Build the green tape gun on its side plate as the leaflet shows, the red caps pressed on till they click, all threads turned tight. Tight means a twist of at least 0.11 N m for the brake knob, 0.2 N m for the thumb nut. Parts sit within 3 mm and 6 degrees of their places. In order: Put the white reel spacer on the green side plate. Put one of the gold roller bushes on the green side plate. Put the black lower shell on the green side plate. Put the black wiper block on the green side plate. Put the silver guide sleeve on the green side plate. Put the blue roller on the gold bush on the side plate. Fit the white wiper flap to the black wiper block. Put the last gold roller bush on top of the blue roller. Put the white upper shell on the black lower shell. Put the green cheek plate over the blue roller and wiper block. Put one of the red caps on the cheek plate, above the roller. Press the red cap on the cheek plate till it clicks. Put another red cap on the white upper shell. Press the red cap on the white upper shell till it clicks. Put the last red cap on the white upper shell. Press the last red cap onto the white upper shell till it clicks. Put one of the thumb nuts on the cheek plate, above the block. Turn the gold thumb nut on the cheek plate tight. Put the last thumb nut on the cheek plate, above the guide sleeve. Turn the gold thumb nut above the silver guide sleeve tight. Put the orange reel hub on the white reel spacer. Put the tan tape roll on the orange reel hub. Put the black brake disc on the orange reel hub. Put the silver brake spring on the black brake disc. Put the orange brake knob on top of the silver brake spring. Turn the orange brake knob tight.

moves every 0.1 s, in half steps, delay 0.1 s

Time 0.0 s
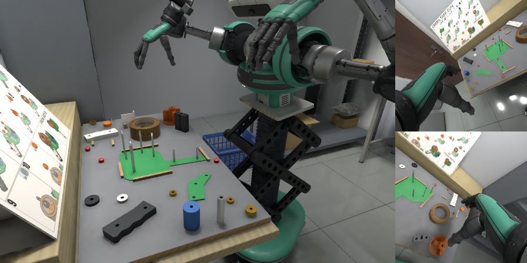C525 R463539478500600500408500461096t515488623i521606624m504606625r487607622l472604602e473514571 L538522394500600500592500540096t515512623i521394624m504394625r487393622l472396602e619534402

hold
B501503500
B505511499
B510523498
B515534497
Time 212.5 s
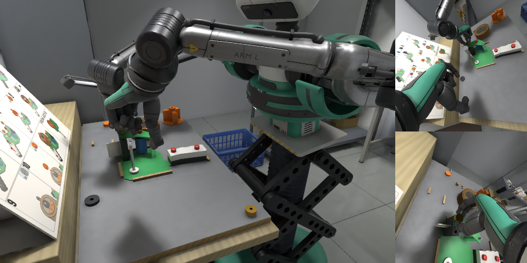C525 R439577431498600501498499600017t514531623i524563625m506563624r490542556l478542551e475517480 L470552363499600500566501425037t515489613i515417614m507456574r490460566l479461560e566515330

R502498500500488500500t499500500i500499500m500500501
R500498500500482500500t499499500i500501500m500501500
R500500500500472500500t499498500i500501500m500502500
R502500500500442500500i500502499m500502499e499470536
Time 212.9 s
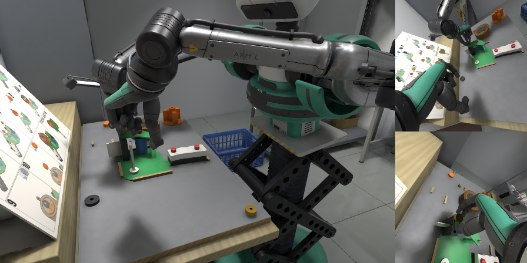C525 R439577431498600501487499599020t514530624i525564625m506565625r490542556l478542551e475516481 L470552363499600500566501425037t515489613i515417614m507456574r490460566l479461560e566515330

R502498500498412500500t500498500i500503500m500503500
R502498500500396498500t500494500i500506500m500506500r500500503l500499501
R502498500500394500500i499506500r500499504l501498505e499470582
R504498500500394500500t501495500i499504500r500498508l500499504
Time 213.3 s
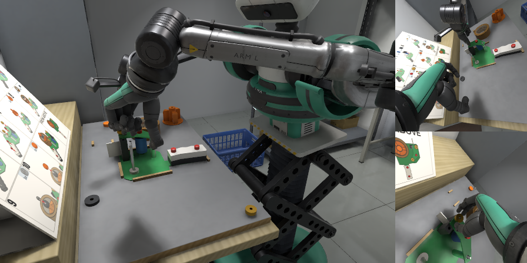C525 R439577431499600500430499571028t514526624i525569625m506570625r490542557l478541552e475510492 L470552363499600500566501425037t515489613i515417614m507456574r490460566l479461560e566516330

R504498502500396500500l500499503e504486595
R502498502500396500500l500500502
R502500502498394500500r500500502e510510599
R502500502498394498500r500500502l500500502
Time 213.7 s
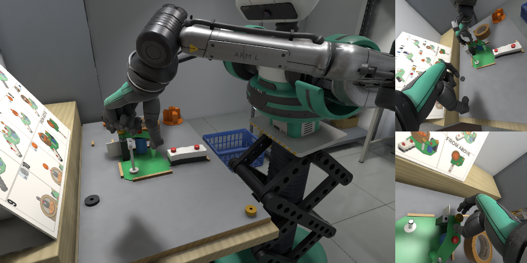C525 R440577431499600500400499501034t515522624i524571625m506572625r490540564l478540556e475507511 L470552363499600500566501425037t515489613i515417614m507456574r490460566l479461560e566515330

R500500504498396500500t500499501
R498500504498404500500l500500502e514526569
R498500504498412500500l501499502
R496498504500418500500
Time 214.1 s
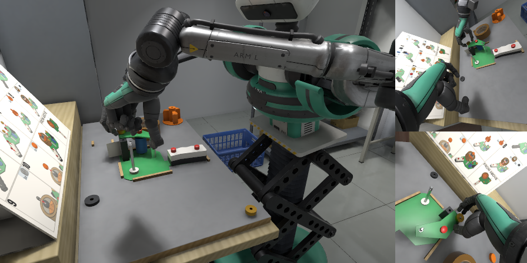C525 R440577431500600500426500433035t515521624i524571625m506572625r490540566l478540558e478512529 L470552363499600500566501425037t515489613i515417614m507456574r490460566l479461560e566516330

R496500504500420498500
R496500502498418498500e489558507
R496500502498414498500e481578490
R496502504500408498500
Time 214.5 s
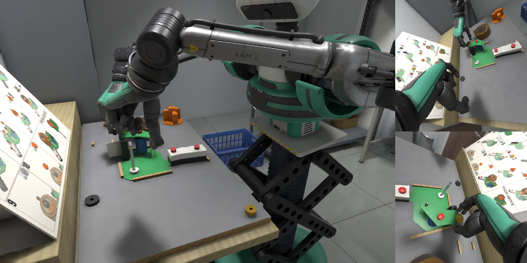C525 R440577431500600500478500402035t515521625i524571625m506572625r490540566l479539559e477520533 L470552363499600500566501425037t515489613i515417614m507456574r490460566l479461560e566515330

R496502502500402498500
R498500498500396498500
R498500498500394498500e474516399
R500500498500396498500
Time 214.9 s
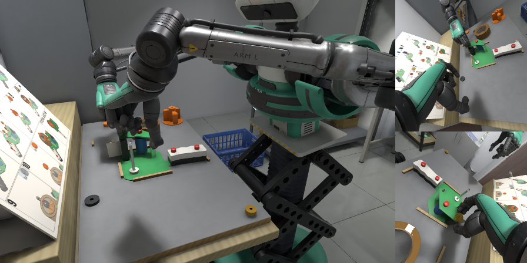C525 R439577431500600500558500418035t515521625i524571625m506572625r490540566l479539559e471532517 L470552363499600500566501425037t515489613i515417614m507456574r490460566l479461560e566515330

R500498498500426498500
R502500498502466498500
hold
hold
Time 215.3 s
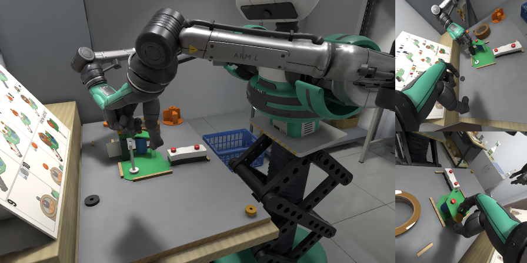C525 R439577431501600500582499442035t515521625i524571625m506572625r490540566l479539559e470532506 L470552363499600500566501425037t515489613i515417614m507456574r490460566l479461560e566515330

hold
hold
R500500500500504500500t500505500i500497500m500497500
R500500500500510500500t500510500i500491500m500491500
R500500500500514500500t500512500i500489500m500489500
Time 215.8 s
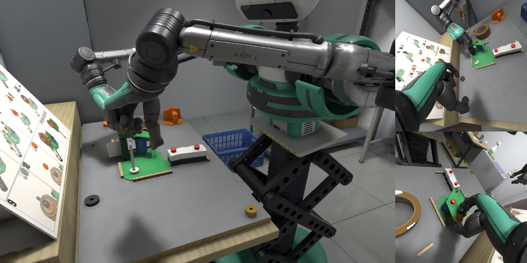C525 R439577431501600500581500441034t515522625i524571625m506572625r490540566l479539559e470532506 L470552363499600500566501425037t515489613i515417614m507456574r490460566l479461560e566515330

R500500500500516500500t500503499i500499500m500499500
R500500502500520500500t501509497i499497499m500498498r500500498l500501499
R500500502500530500500t502518493i498493497m500494496r500500497l500500497e503494534
R500500502500558500500t503521493i498490497m500491496l501500497
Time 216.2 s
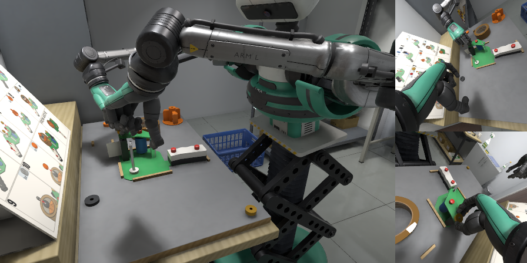C525 R439577431501600500571500430019t515531624i524565625m506565624r490540565l479539559e470532512 L470552363499600500566501425037t515489613i515417614m507456574r490460566l479461560e566515330

R502498502500588500500i499489496r500500497l501500497
R504498502500602500500t503516495i499490497m500493498r500500497l501501498e524478590
R504498500498602502500t503518494i499489497m500492498l500500498
R504498498498598502500t503520493i498488497m500491497r500500497l500500498
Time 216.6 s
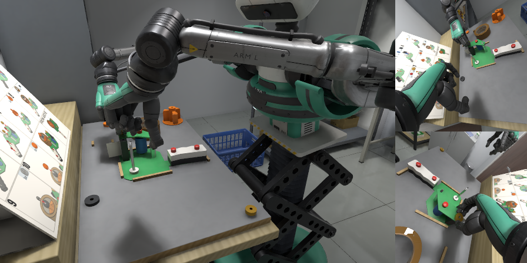C525 R439577431501600501516501401017t514533623i524565625m506564624r491540561l479540555e474528529 L470552363499600500566501425037t515489613i515417614m507456574r490460566l479461560e566515330

R504498498498592500500t504523491i498487496m500490496l500500498e519458534
R504498498498586500500t504524491i498486496m499489496r499500497l500501498
R504498498500584500500t505524491r499501498l500501498
R504498496502586500500e497488488
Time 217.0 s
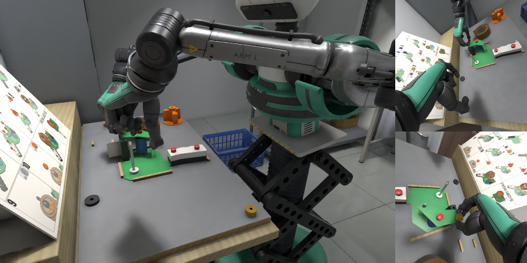C525 R439577432501600499458500409016t513533623i524564625m506564624r491540559l479540553e477522534 L470552363499600500566501425037t515489613i515417614m507456574r490460566l479461560e566516330

R502498496502594500500
R500498496502602502500t506524491r500501499l500501499
R500498496502604502500e480472424
R500498496502604502500
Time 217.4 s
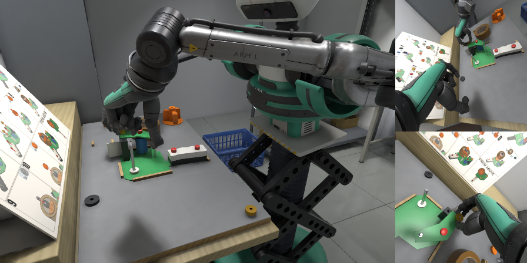C525 R440577431501600498406500465016t513532624i525564625m505563624r490541557l478541552e474517523 L470552363499600500566501425037t515489613i515417614m507456574r490460566l479461560e566515330

R498498496502606500500t507524491r500501499e484480400
R498498496502606500500e491480395
R498498498504606500500
R498498498504596500500
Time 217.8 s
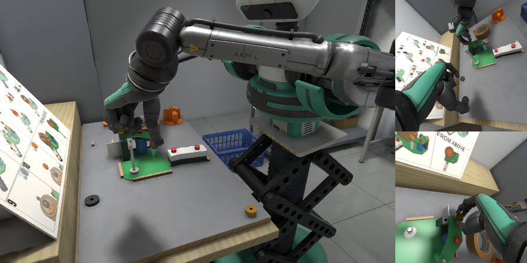C525 R440577431500600498405501531016t512532624i525563625m505563625r490542556l478541551e472514508 L470552363499600500566501425037t515489613i515417614m507456574r490460566l479461560e566515330

R500498498504560500500t509524490r500501499
hold
Rt512524491m500488495
hold
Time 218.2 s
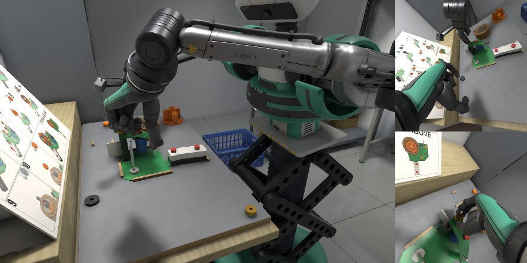C525 R439577431499600499428499570016t510533623i525563625m506564625r490543556l478541551e472516496 L470552363499600500566501425037t515489613i515417614m507456574r490460566l479461560e566516330

R500498500500508500500e503492492
R500498500500532500500t513524491e509480469
R500498500500548500500e514472453
R498498498500536498500
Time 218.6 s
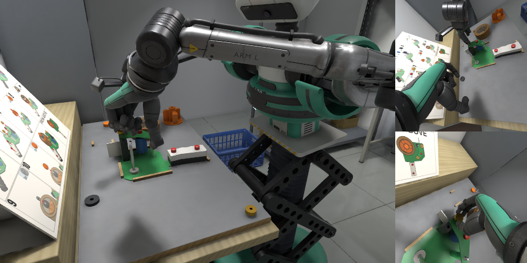C525 R439577431498600499435499576016t511533623i525563625m506564625r490543556l478541551e473514494 L470552363499600500566501425037t515489613i515417614m507456574r490460566l479461560e566516330

hold
Rt513525490i496487495
R500498500
R500498500500506500500e503492494
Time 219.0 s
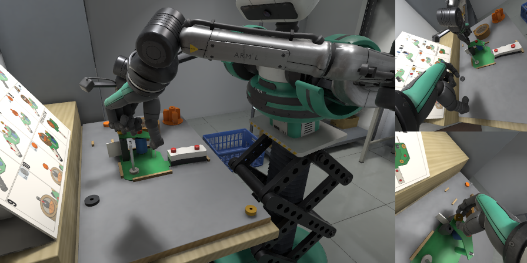C525 R439577431499600500448500585016t512532623i525563625m506564625r490543556l478541551e474513489 L470552363499600500566501425037t515489613i515417614m507456574r490460566l479461560e566515330

R500498500500524500500e508488477
R500498500500538500500t514525490
R500498500500530500500e504500476
hold
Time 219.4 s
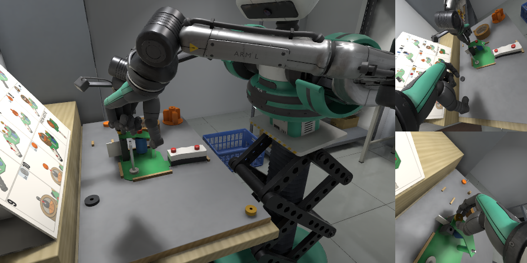C525 R439577431499600500463500593017t512532624i523563625m506564625r490543556l478541551e475511485 L470552363499600500566501425037t515489613i515417614m507456574r490460566l479461560e566515330

hold
R502498498500500500500t504522492m500486494
Rt502515495i499491497m500490496
Rt500504499i500497499m500497499
